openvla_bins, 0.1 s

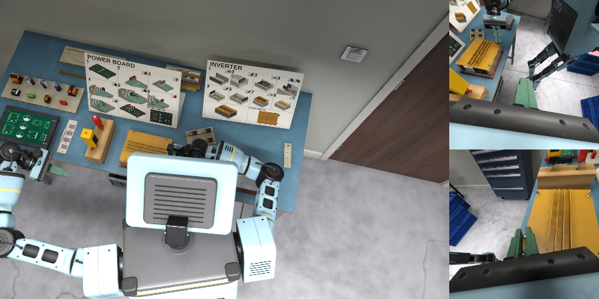R -281 68 1701, -84 32 44, -19 -93 32, 8. L -598 94 1506, 76 38 52, -22 91 -34, 0. Base. Camera 1738, 6 -34 -94

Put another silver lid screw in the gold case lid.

128 128 129 128 128 128 0 128 128 128 128 128 128 0 128 128 128
